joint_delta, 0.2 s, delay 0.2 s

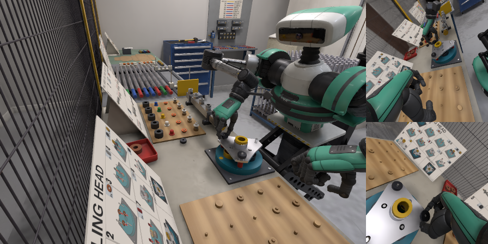R joints 108 25 -91 118 61 -81 81, 451 53 84, 0 0 -100, 97 26 0, 16, tips 15 26 124, 15 69 125, 7 45 63, -10 43 56, -22 42 51. L joints 45 105 -28 105 134 -72 -56, 417 391 143, -1 0 -100, -49 87 1, 24, tips 17 -20 107, 17 -74 108, 7 -43 74, -10 -40 66, -21 -39 59. Torso joints 193. Base. Camera 807 591 480, -29 -83 -48, -95 32 1

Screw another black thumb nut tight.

R500500500500500500500506t500496500i500504500m500500509r500498505l501498505 L500500500500500500500499t500500500i500500500m500500500r500500499l500500500 B500500500
